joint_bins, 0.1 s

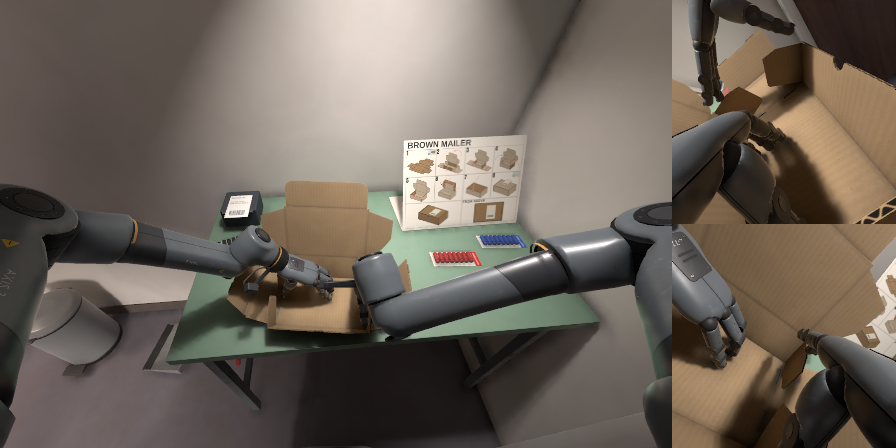R joints 73 56 -102 130 33 -75 115, 450 -67 89, -12 2 -99, 98 -16 -13, 96, tips 6 -23 116, 34 145 94, 6 144 109, -22 144 97. L joints 80 51 -123 87 -7 25 69, 501 74 16, 1 -3 -100, 0 100 -3, 96, tips 17 13 121, 29 -106 124, 6 -107 125, -18 -107 121. Torso joints 715. Base. Head -1 45. Camera 127 0 654, 71 -1 -70, -1 -100 0

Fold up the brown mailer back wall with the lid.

125 127 125 130 119 125 133 255 128 128 128 128 128 128 128 127 129 128 128 128 128 128 128 128 128 128 128 233 128 128 128 128 128 128 128 128 128 128 128 128 128 128 128 128 128 128
